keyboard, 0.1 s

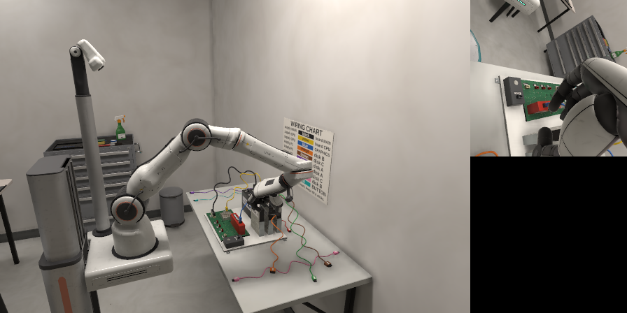R 127 609 1150, 5 95 32, -92 -8 38, 16, tips 25 40 155, 25 93 157, 9 62 105, -14 57 93, -31 56 84. Base. Camera 814, 0 29 96, 100 1 0

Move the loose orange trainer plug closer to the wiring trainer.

> d6 f9 s15 k5 q2 x1
